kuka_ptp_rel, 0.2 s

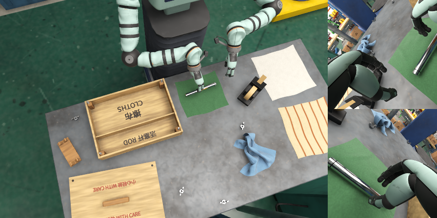R joints 44 25 -61 108 48 -109 110, 427 -21 912, 0 3 -100, 100 1 0, 32, tips 12 17 105, 17 62 106, 3 61 105. L joints 38 46 -47 127 60 -102 89, 415 130 971, 0 0 -100, -98 21 0, 38, tips 12 -14 105, 18 -64 106, 3 -65 105. Torso joints 336. Base. Camera 859 -358 2091, -29 10 -95, 31 95 1

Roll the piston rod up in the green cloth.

R: PTP_REL {A1 -1.23, A2 3.42, A3 -0.43, A4 3.98, A5 -0.25, A6 1.33, A7 -2.39}
R: GRIP(32.0)
L: PTP_REL {A1 -1.07, A2 -2.24, A3 -2.09, A4 -0.08, A5 -3.07, A6 -0.72, A7 1.45}
L: GRIP(28.5)
L: SET_thumb({thumb_x -0.4, thumb_y 1.5, thumb_z 0.1})
L: SET_index({index_x 0.0, index_y 0.9, index_z 0.0})
L: SET_middle({middle_x 0.0, middle_y -1.9, middle_z 0.0})
